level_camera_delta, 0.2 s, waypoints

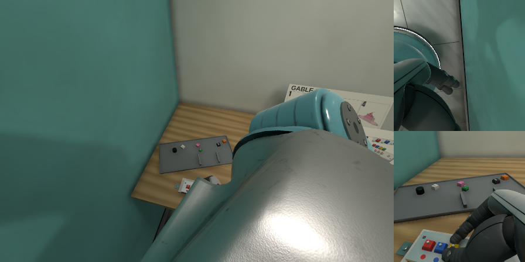R 4 658 285, -68 70 22, 30 0 95, 2, tips 16 34 125, 16 58 126, 7 44 68. L -284 716 -184, -38 24 89, -12 -97 21, 96, tips 15 12 123, 21 -106 124, 4 -106 125. Base. Head -58 48. Camera 695, 0 74 67, 100 0 0

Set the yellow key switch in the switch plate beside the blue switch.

R500501500500500500502t500499500i500502500m500500499 L500500501500501501500 B500500500 E501500
